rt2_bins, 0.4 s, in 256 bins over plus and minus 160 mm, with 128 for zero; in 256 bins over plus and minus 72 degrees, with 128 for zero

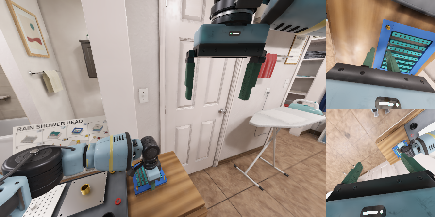R 418 -106 487, 0 0 -100, 0 100 0, 110. L 526 69 32, -1 -1 -100, 91 42 -1, 33. Base. Camera 180 3 544, 93 3 -36, 3 -100 0

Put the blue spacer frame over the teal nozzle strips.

0 128 128 128 128 128 128 0 128 128 135 128 128 128 185 128 128 128
